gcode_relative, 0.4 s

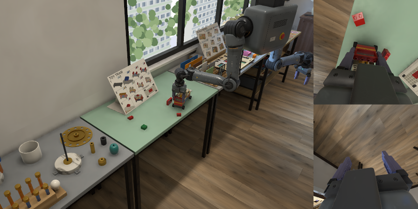R -55 -602 76, 0 0 -100, -97 26 0, 94. L 285 442 82, 1 0 -100, 86 51 1, 63. Base. Camera -943 1493 1080, 69 -48 -54, -57 -82 0

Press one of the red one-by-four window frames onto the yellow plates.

T2 G91 G1 X-0.6 Y0.1 Z-0.5 A0.0 B0.0 C0.0 S53.4
